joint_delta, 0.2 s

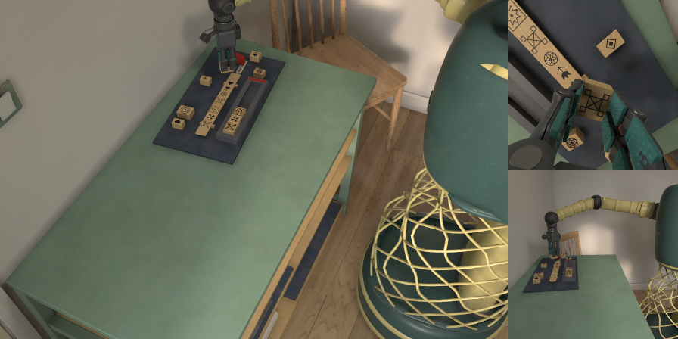R joints 101 32 71 84 100 78 16, 857 -132 90, 1 -1 -100, 56 -83 1, 34. Torso joints 575. Camera 231 1181 1272, 25 -59 -77, -94 -35 -3

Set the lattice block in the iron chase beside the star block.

R498496512549492501370491
